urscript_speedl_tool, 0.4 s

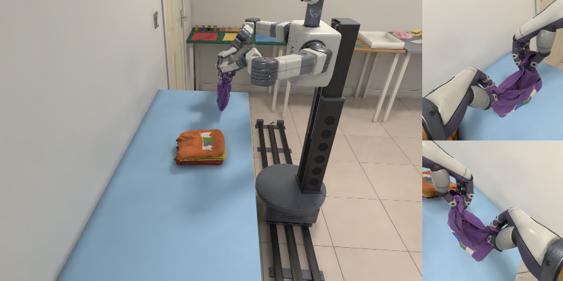R 76 599 1609, -9 96 -26, -92 -18 -35, 5, tips 16 39 123, 21 59 124, 4 60 125, -13 55 121, -27 57 110. L 80 599 1487, -11 96 26, 95 18 -26, 2, tips 16 -42 122, 21 -59 125, 4 -59 125, -12 -55 122, -27 -56 109. Base. Camera 816, 0 55 84, 100 -1 0

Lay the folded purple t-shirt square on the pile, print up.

speedl(in_tool([0.010, 0.019, -0.062, 0.09, 0.00, 0.03]), a=5) # right
rq_move(255) # right
set_thumb([0.000, 0.000, 0.000]) # right
set_index([0.000, 0.000, 0.000]) # right
set_middle([0.000, 0.000, 0.000]) # right
set_ring([0.000, 0.000, 0.000]) # right
set_little([0.000, 0.000, 0.000]) # right
speedl(in_tool([0.011, -0.018, -0.062, -0.09, 0.02, -0.04]), a=5) # left
rq_move(255) # left
set_thumb([0.000, 0.000, 0.000]) # left
set_index([0.000, 0.000, 0.000]) # left
set_middle([0.000, 0.000, 0.000]) # left
set_ring([0.000, 0.000, 0.000]) # left
set_little([0.000, 0.000, 0.000]) # left
set_base([0.000, 0.000, 0.000])
